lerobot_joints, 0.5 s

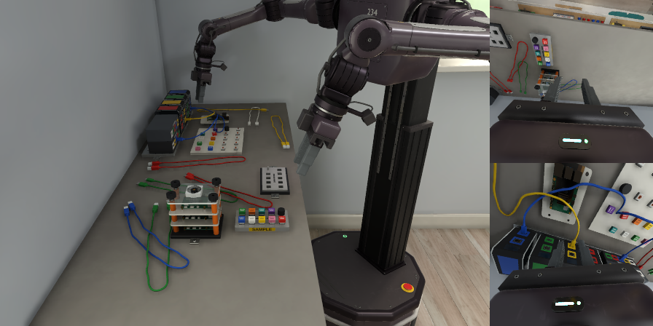R joints 74 85 -89 75 -64 3 84, 442 -607 124, 21 -2 -98, 7 100 -1, 27. L joints 93 66 -88 100 -72 -1 97, 554 293 250, 34 -17 -93, 47 88 1, 40. Torso joints 782. Base. Camera 989 882 640, -40 -79 -47, -88 47 -3
{"right_j1.pos": 74.3, "right_j2.pos": 85.5, "right_j3.pos": -88.6, "right_j4.pos": 74.7, "right_j5.pos": -63.5, "right_j6.pos": 3.5, "right_j7.pos": 84.4, "right_grip.pos": 25, "left_j1.pos": 92.8, "left_j2.pos": 65.6, "left_j3.pos": -87.7, "left_j4.pos": 100.5, "left_j5.pos": -72.4, "left_j6.pos": -1.1, "left_j7.pos": 96.8, "left_grip.pos": 37, "t1.pos": 781.6, "forward.pos": 0.0, "left.pos": 0.0, "turn_left.pos": 0.0}

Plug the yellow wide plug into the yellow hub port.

{"right_j1.pos": 71.9, "right_j2.pos": 96.5, "right_j3.pos": -87.1, "right_j4.pos": 79.1, "right_j5.pos": -67.4, "right_j6.pos": 14.6, "right_j7.pos": 38.9, "right_grip.pos": 25, "left_j1.pos": 92.8, "left_j2.pos": 65.5, "left_j3.pos": -87.7, "left_j4.pos": 100.2, "left_j5.pos": -72.4, "left_j6.pos": -1.1, "left_j7.pos": 96.7, "left_grip.pos": 37, "t1.pos": 781.6, "forward.pos": 0.1, "left.pos": 0.0, "turn_left.pos": 0.0}
